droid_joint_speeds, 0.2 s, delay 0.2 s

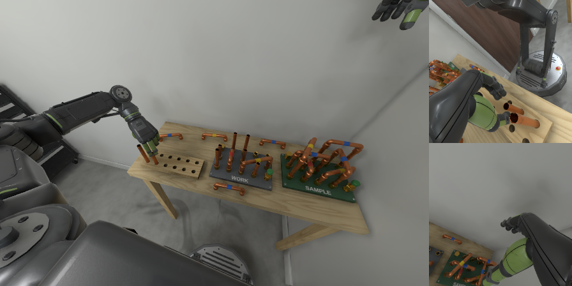R joints 129 26 -82 60 -94 99 -144, 551 -180 522, 0 0 -100, 100 -4 0, 96, tips 15 -12 123, 21 106 124, 4 106 125, -13 107 122, -28 104 102. L joints 73 75 -78 84 124 -96 -106, 370 402 103, -1 -3 -100, 42 91 -4, 30, tips 15 -24 124, 23 -69 125, 6 -70 125, -10 -40 66, -21 -39 60. Torso joints 458. Base. Camera 98 27 560, 64 22 -74, 32 -95 0

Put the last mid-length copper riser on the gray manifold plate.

[0.00, 0.00, 0.00, 0.00, 0.00, 0.00, 0.00, 0.00, 0.000, 0.000, 0.000, 0.000, 0.000, 0.000, 0.000, 0.000, 0.000, 0.000, 0.000, 0.000, 0.000, 0.000, 0.000, -0.12, -0.04, -0.03, -0.05, -0.03, 0.12, -0.09, 0.85, 0.001, -0.015, 0.000, 0.000, 0.022, 0.000, 0.000, 0.022, 0.000, 0.000, 0.000, 0.000, 0.000, 0.000, 0.000, 0.000, 0.000, 0.000, 0.00]
